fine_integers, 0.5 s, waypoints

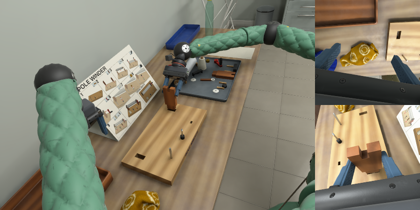R 758 126 133, -23 78 -58, 96 27 -1, 55. L 661 583 279, 0 0 -100, 0 -100 0, 110. Base. Camera 183 702 732, 59 -50 -63, -72 -68 -13
75796,12566,13321,-13860,-18207,-6986,5507,66139,58264,27891,31404,12,-32,11000,0,0,0

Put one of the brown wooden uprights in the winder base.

75847,13266,12779,-14452,-18664,-6160,4511,66143,58278,27913,31412,11,-16,11000,10,53,-1
